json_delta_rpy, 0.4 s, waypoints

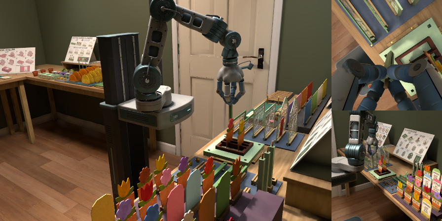R 384 105 190, 0 12 -99, 16 -98 -12, 7, tips 0 -12 156, 13 0 157, 0 14 156, -13 0 157. Base. Camera 868 -980 552, -58 75 -32, 80 60 -4

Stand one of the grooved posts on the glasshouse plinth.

{"arm": {"position": {"x": -19.3, "y": -2.7, "z": -13.5}, "rotation": {"roll": 0.8, "pitch": 1.4, "yaw": -8.0}, "grip": 0.00, "thumb": {"thumb_x": 0.0, "thumb_y": 24.0, "thumb_z": -16.8}, "index": {"index_x": -37.4, "index_y": 0.0, "index_z": -30.6}, "middle": {"middle_x": 0.0, "middle_y": -37.1, "middle_z": -29.2}, "ring": {"ring_x": 38.2, "ring_y": 0.0, "ring_z": -31.4}}}
